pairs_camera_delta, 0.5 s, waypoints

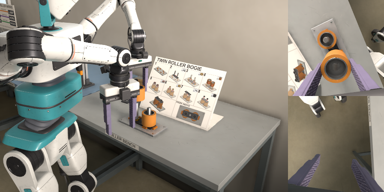R -82 111 1033, -1 92 40, 84 -21 50, 83. L -31 -28 1402, -1 92 40, -84 21 -49, 69. Base. Camera 1519, 1 -92 -40

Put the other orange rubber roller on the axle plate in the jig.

R: position x=-1 y=+1 z=-2 rotation rx=+0.1 ry=+0.0 rz=-0.1 | L: position x=+0 y=+0 z=-2 rotation rx=+0.2 ry=+0.0 rz=+0.0 grip=-10 | base forward=-2 left=+0 turn_left=+1.2
